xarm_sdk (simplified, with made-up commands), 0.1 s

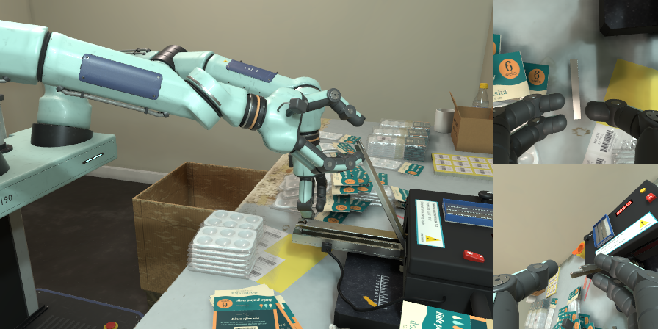R 928 -82 293, 82 48 -30, 1 -53 -85, 50, tips 0 -37 177, 15 35 178, -15 36 178. L 833 100 45, 11 0 -99, 0 -100 -1, 24, tips 0 23 158, 15 -23 159, -15 -23 159. Camera 1000 -872 512, -31 89 -33, 95 32 0
right.set_servo_cartesian([928.2, -82.1, 292.6, -109.3, -26.1, -50.9])
right.set_gripper_position(278)
right.move_thumb(0.0, -36.8, 176.7)
right.move_index(15.2, 35.4, 178.2)
right.move_middle(-15.2, 35.5, 178.3)
left.set_servo_cartesian([833.3, 100.2, 44.7, -179.7, -6.4, -0.2])
left.set_gripper_position(132)
left.move_thumb(0.0, 23.5, 158.0)
left.move_index(15.2, -22.6, 159.3)
left.move_middle(-15.2, -22.6, 159.3)

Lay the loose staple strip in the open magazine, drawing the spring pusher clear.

right.set_servo_cartesian([897.0, -85.5, 281.6, -115.6, -32.7, -47.8])
right.set_gripper_position(279)
right.move_thumb(0.0, -36.6, 176.7)
right.move_index(15.2, 35.5, 178.1)
right.move_middle(-15.2, 35.2, 178.3)
left.set_servo_cartesian([833.5, 100.1, 24.6, -179.8, -6.5, -0.4])
left.set_gripper_position(116)
left.move_thumb(0.0, 21.5, 157.0)
left.move_index(15.2, -20.6, 159.3)
left.move_middle(-15.2, -20.6, 159.3)
